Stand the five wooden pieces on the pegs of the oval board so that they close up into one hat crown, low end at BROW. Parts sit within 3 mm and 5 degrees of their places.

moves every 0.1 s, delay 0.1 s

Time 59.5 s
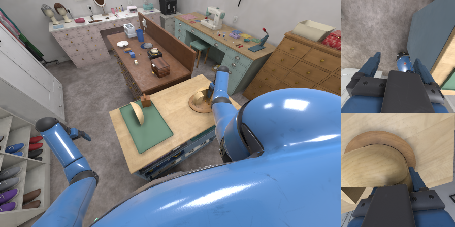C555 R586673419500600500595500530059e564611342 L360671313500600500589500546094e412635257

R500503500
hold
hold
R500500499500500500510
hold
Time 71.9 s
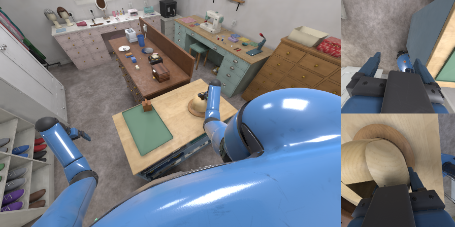C555 R575687401500600499530499405054e556632324 L360671313500600500589500546094e412635257

R500503500
hold
hold
R500500499500500500510
hold
hold
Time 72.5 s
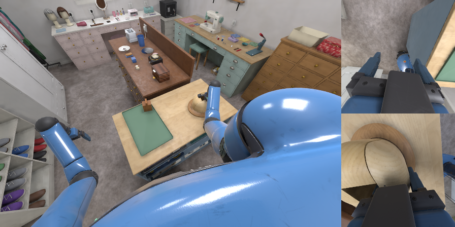C555 R575689402500600499530499405054e556632324 L360671313500600500589500546094e412635258

hold
hold
hold
R500497500
R500486500
R500475500
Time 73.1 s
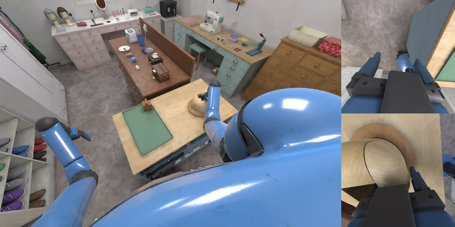C555 R575688401500600499530499405064e556632324 L360671313500600500589500546094e412635258

R499470500
R499470500
R498471501501501500500
R496473502
R484473507500497501500
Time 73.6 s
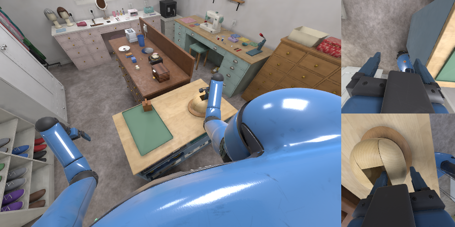C555 R574673402500600500529500404064e556631325 L360671313500600500589500546094e412635258

R471473512500494501500
R459480516500490500500
R452486518500485499500
R450490517499482500500
R450491516500482500500
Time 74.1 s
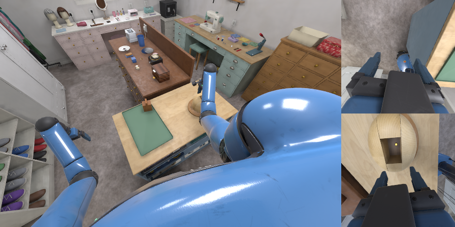C555 R557661408500600501544500410064e549626332 L360671313500600500589500546094e412635258

R449491515500481500500
R449491513500480501500
R448491510500480501500
R447492507500480500500
R447493504501480500500
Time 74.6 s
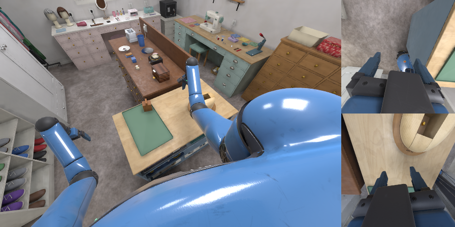C555 R529657416500600500573500432064e536619339 L360671313500600500589500546094e412635258

R447494501501480500500
R447493497500479500500
R447492494500479501500
R448490493500480501500
R448489492500481500500
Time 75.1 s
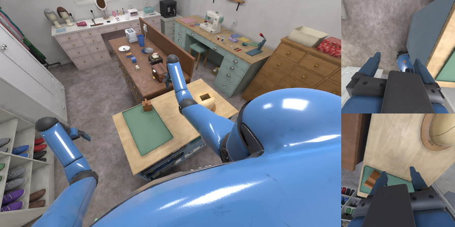C555 R499653415500600500594500466064e522613341 L360671313500600500589500546094e412635258

R448488491500481500500
R448487490500481500500
R449487491500481500500
R450487491500481501500
R452489492500483501500
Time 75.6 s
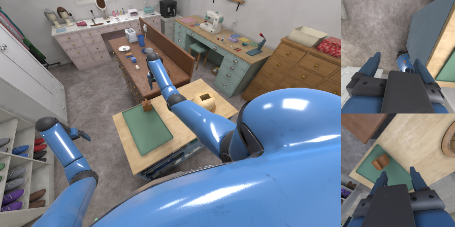C555 R471647410501600500600499502064e506604340 L360671313500600500589500546094e412635258

R456491493500486500500
R464494495500490500500
R474496496500494501500
R487498498
R496499500
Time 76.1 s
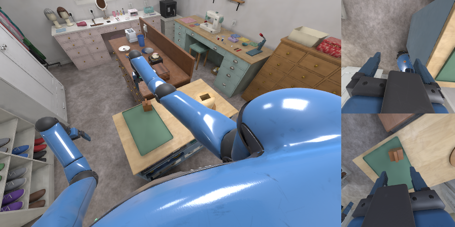C555 R449643407500600500597500525064e494589341 L360671313500600500589500546094e412635258

hold
hold
R501500500500500500468
R501500501
hold
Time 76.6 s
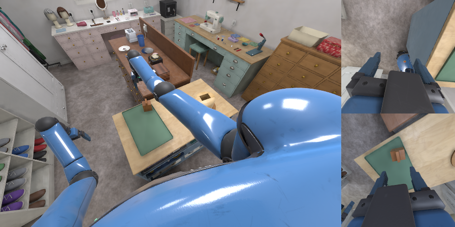C555 R448643407500600500597500525064e494587341 L360671313500600500589500546094e412635258

hold
hold
hold
hold
hold
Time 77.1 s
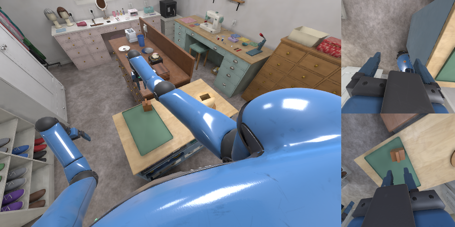C555 R448643407500600500597500525032e494587341 L360671313500600500589500546094e412635258

R500501500 L500501500
R500505500e500506499 L500506500e500505500
R500511500e500514499 L500512500e500512500
R501518499e500520499 L501518499e500519500
R500523500e500521500 L500522500e501521499
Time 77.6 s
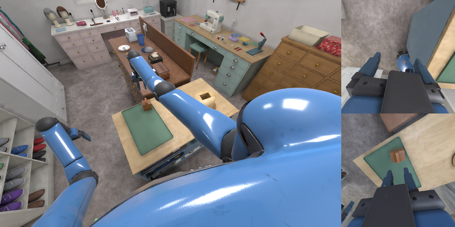C555 R448643407500600500597500525032e494586341 L360671314500600500589500546094e412634258

R500526500e499521500 L500525500e501522499
R500524500e499520500 L500524500e501521499
R500521500e499520500 L500521500e500520500
R500519500e499520500 L500520499e500520500
R500519500e500521500 L500520499e500521500
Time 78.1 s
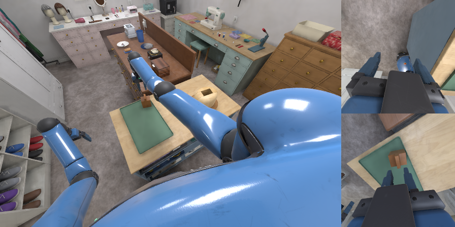C555 R448645407500600500597500525032e494586341 L360673314500600500589500546094e412634257

R500520500e500522500 L501520500e500521500
R500520500e500522499 L500519500e500521500
R500521500e500521499 L500520500e500521500
R500520500e500521500 L500520500e500521500
R500520499e500522500 L501521500e500521500
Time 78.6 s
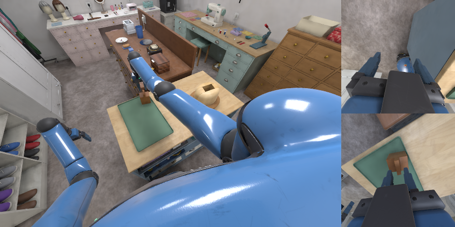C555 R448645407500600500597500525032e494586341 L360673313500600500589500546094e412634257

R500520499e500521499 L500520500e500521500
R501520500e500521500 L500520499e500521500
R500517500e500521500 L500517499e500521500
R500512500e499518500 L500513500e499518501
R500506500 L500506500
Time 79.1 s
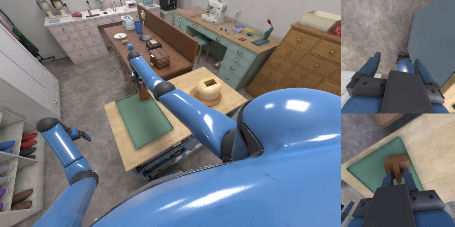C555 R448643407500600500597500525032e494586341 L360672313500600500589500546094e412634257

hold
hold
hold
hold
R500500500500500499468
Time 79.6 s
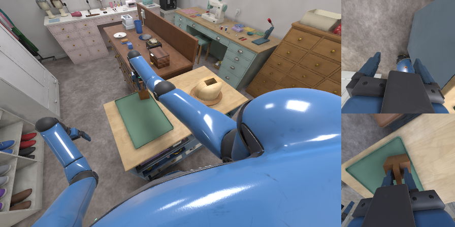C555 R448643407500600500597500525032e494587341 L360671313500600500589500546094e412635258

hold
hold
hold
hold
hold
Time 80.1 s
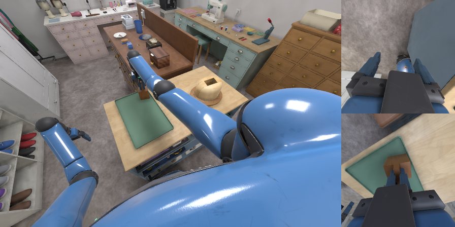C555 R448643407501600500597499525013e493586341 L360671313500600500589500546094e412635257

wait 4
R501500499
hold
R501501499
hold
hold
R501500499500500500500 L500499500
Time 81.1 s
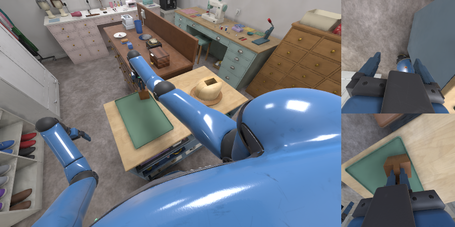C555 R448643407500600500597500525013e494586341 L360671313500600500589500546094e412635258

R501497499e501501499 L500496500e500497500
R501492499e500493500 L500491500e500491500
R500484500e500484500 L501485500e500485500
R500478500e500480500 L501480499e500481500
R500474499e500479500 L500476499e500479500
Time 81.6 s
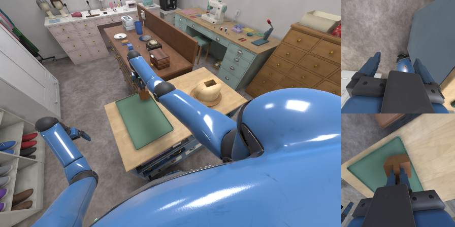C555 R449643407500600500597500525013e494589341 L360671313500600500589500546094e412636257

R500472499e500479500 L500474499e499478501
R500474500e500479500 L500475500e499479501
R500479500e500480500 L500480500e500480500
R500480500e500480500 L500481500e500480500
R500479500e500480500 L501480499e500480500
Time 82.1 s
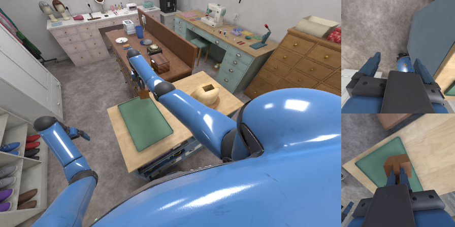C555 R448641407500600500597500525013e494588341 L360669313500600500589500546094e412636258

R500479500e500480500 L501480499e500480500
R501479499e500481500 L500479499e500480500
R501479499e500481500 L500480500e500480500
R500479500e500480500 L500480500e500480500
R500480500e500480500 L501481500e500481500
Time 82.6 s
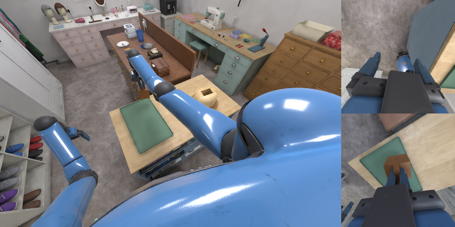C555 R449641407500600500597500525013e494588341 L360669313500600500589500546094e412636258

R500480499e500481500 L500480499e500481500
R500479499e500481500 L500480499e500480500
R500479499e500480500 L500481499e500480500
R500479499e500480500 L501481500e500480500
R500479500e500480500 L501479500e500480500
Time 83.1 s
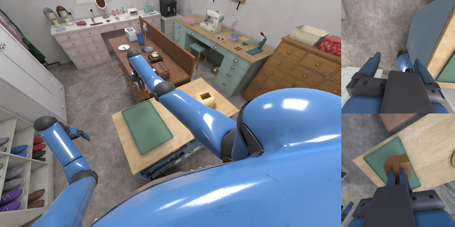C555 R448641407500600500597500525013e494588341 L360669313500600500589500546094e412636258

R501480500e500480500 L500480500e500480500
R501480500e500480500 L500481499e500480500
R500483499e500481500 L500484499e501481499
R500487499e500484500 L500488499e501484499
R500493499e500491500 L500494499e501491499
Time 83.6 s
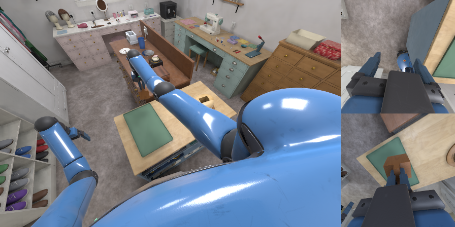C555 R448642407500600500597500525013e494588341 L360670313500600500589500546094e412636258

hold
L500499500
hold
hold
R503498500500502500500
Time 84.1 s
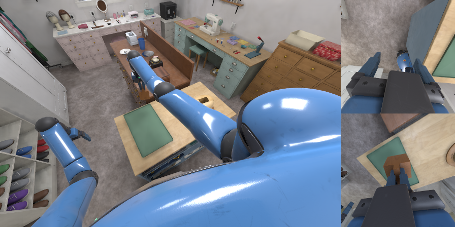C555 R449643407500600500597500525013e494587341 L360671313500600500589500546094e412635257

R515499502500512500500
R530501505500522500500
R543502508500531501500
R551502509500537501500
R554503509499539500500
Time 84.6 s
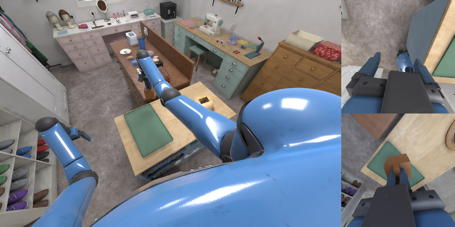C555 R463644410500600501599500488013e501597341 L360671313500600500589500546094e412635258

R553503508499538500500
R552502507500539500500
R551502506500539499500
R551503506500539499500
R551503507500539500500
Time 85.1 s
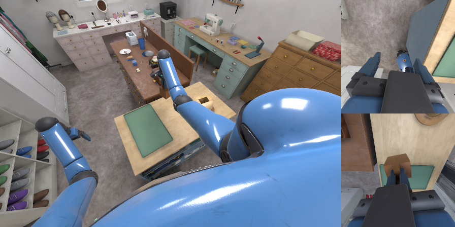C555 R492646414500600500564500423013e516608342 L360671313500600500589500546094e412635258

R552503507500539500500
R553503507500539500500
R554504506500538500500
R554504504500538500500
R554504501500539500500
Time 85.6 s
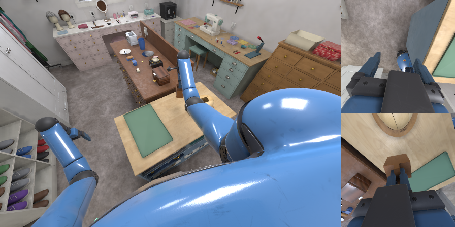C555 R521649418499600500496500400013e531613343 L360671313500600500589500546094e412635257

R554504499500539500500
R553505496500539499500
R552505494500539499500
R551506492500538500500
R549506491500536500500
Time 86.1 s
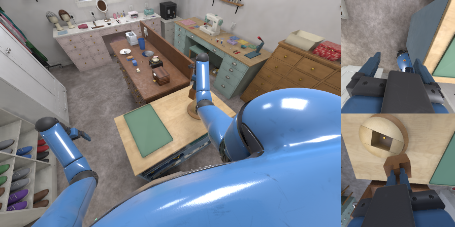C555 R550652417500600500429500430013e545616341 L360671313500600500589500546094e412635257

R542505491500530500500
R533504492500523500500
R524503494500515500500
R517502496500509499500
R509501498
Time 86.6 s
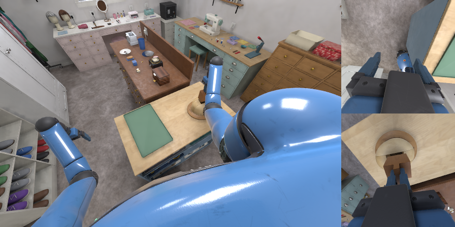C555 R569655414499600500405499468013e555619338 L359671313500600500589500546094e412635258

R502499499500501500500
hold
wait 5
R499498500
hold
hold
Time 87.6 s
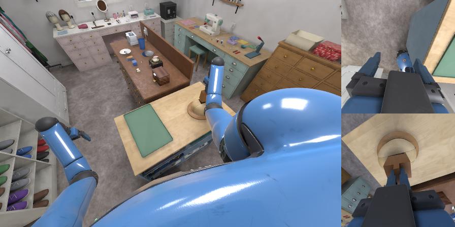C555 R570655413500600500404500471013e556619338 L360671313500600500589500546094e412635257

R500499499
R500500499499500500500
R500502500
R500503501499500500500
R500504500
R500504500
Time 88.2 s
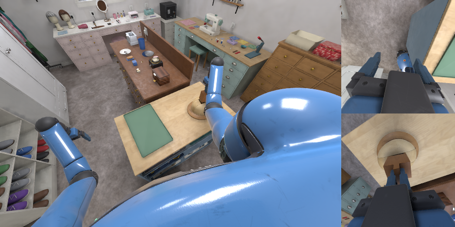C555 R570656414500600499404499471013e556618338 L360671313500600500589500546094e412635257

R500505499
R500505499
R500504499
R501506500
R501499500
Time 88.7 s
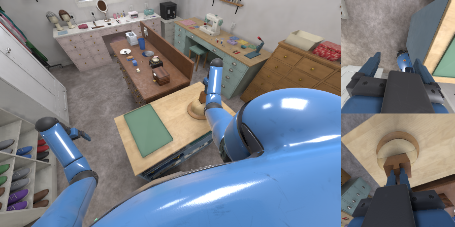C555 R571658414500600499404500471013e556619339 L360671314500600500589500546094e412635258

hold
hold
hold
hold
hold
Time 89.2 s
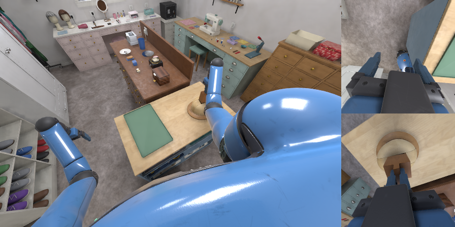C555 R570658414499600498404499471013e556618338 L360671313500600500589500546094e412635257

R500496500
R500494500
hold
R500497500
hold
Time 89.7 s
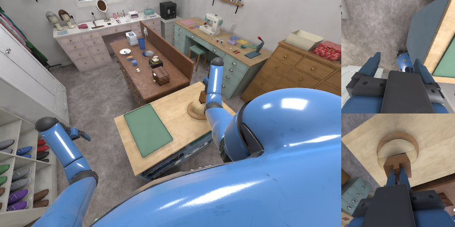C555 R570657414500600499404499471013e556618338 L360671313500600500589500546094e412635257

hold
R500499499
R500501499
R500503500500499500500
R500504500
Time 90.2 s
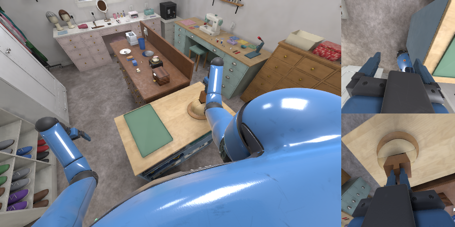C555 R570657414500600499404499471013e556618339 L360671313500600500589500546094e412635258

R500504499
R500504499
R500504500
R500503500
R500503499
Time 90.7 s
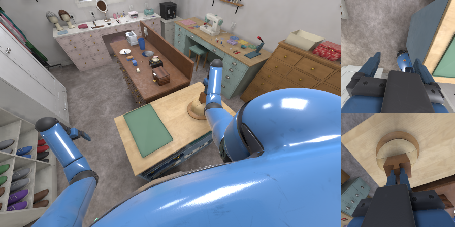C555 R570660414500600498405499470013e556619338 L360671313500600500589500546094e412635257

R500504499
R500504500
hold
hold
hold
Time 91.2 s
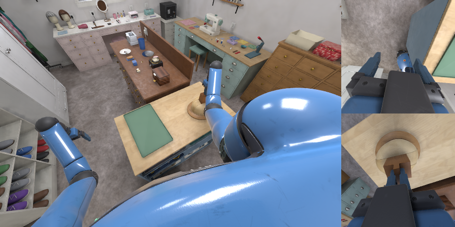C555 R570663414500600498405499470013e556619338 L360671313500600500589500546094e412635257

R500512499
R500525499
R500531499
R500530500
R500529499500501499500
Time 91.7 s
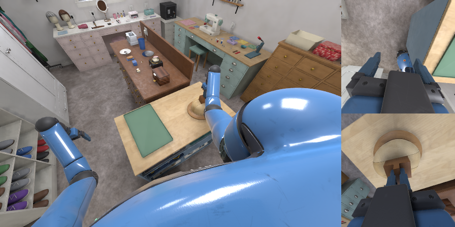C555 R570672414500600499405499470013e556620337 L360671313500600500589500546094e412635258

R500525499
R500518499
R500512499
R500510499
R500509499
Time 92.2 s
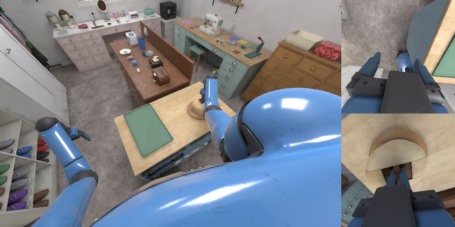C555 R571684414501600499404500470013e556621336 L360671313500600500589500546094e412635257

R500505499
hold
hold
R500500500500500500517
hold
hold
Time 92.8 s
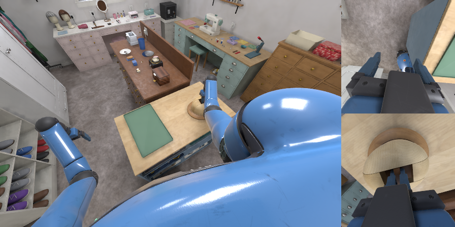C555 R570687414500600499404500470013e556621336 L360671313500600500589500546094e412635258

hold
hold
hold
R500493499
R501481499
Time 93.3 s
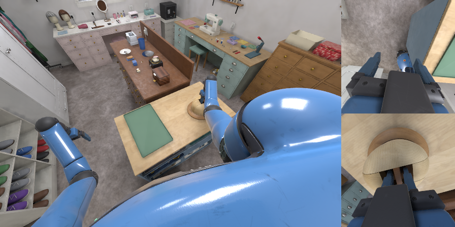C555 R570687414500600499404500470030e556621336 L360671313500600500589500546094e412635258

R501473500
R500470500
R500477500
R500489500
hold
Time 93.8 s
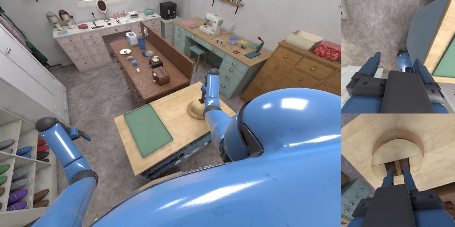C555 R571674414500600499404500470030e556621336 L360671313500600500589500546094e412635258

R500500500
hold
hold
R510496490500500500540
R521492481500500500540
R526492477500500500540
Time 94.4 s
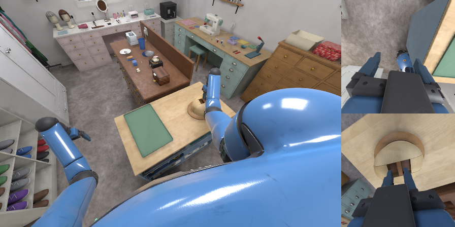C555 R574673411501600499404500470030e557622335 L360671313500600500589500546094e412635257

R526493477499500500540
R527494476499503500540
R528495475500506500540
R529497474500509500534
R530499474499512500500
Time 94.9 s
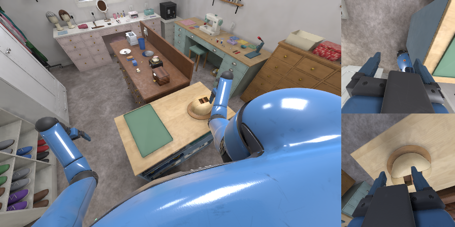C555 R589670398500600499403500476076e562629326 L360671313500600500589500546094e412635258

R531500473499513500500
R531500472500512500500
R531499473500512500500
R528500475500511500500
R517500485500507499500
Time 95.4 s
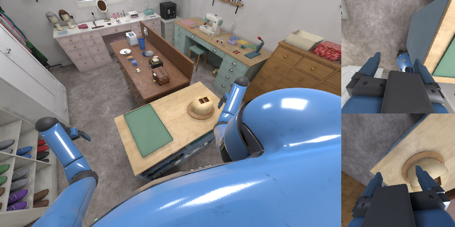C555 R606670384500600499400500500094e569633318 L360671313500600500589500546094e412635258

R505500495
hold
hold
hold
hold
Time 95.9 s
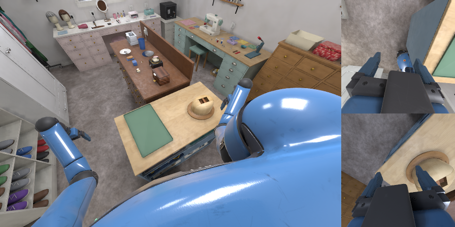C555 R608670381500600499400500504094e570634316 L360671313500600500589500546094e412635257

R501500500
hold
hold
hold
hold
hold
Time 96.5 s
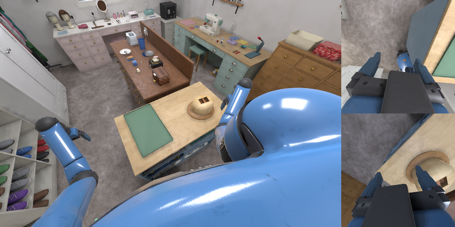C555 R609670382500600499400500504094e570634316 L360671313500600500589500546094e412635258

hold
hold
hold
hold
hold
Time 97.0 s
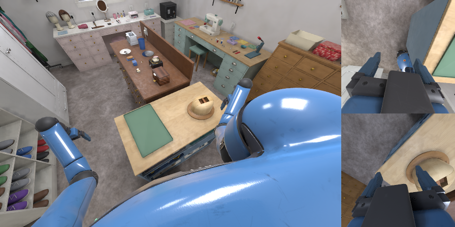C555 R608670382500600499400500504094e570634316 L360671313500600500589500546094e412635258

hold
hold
hold
hold
hold
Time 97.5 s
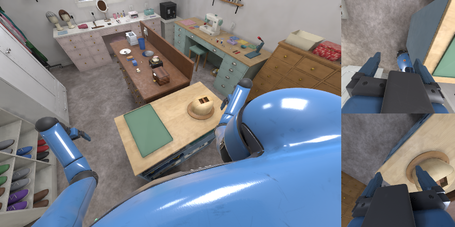C555 R608670382500600499400500504094e570634316 L360671313500600500589500546094e412635258

done
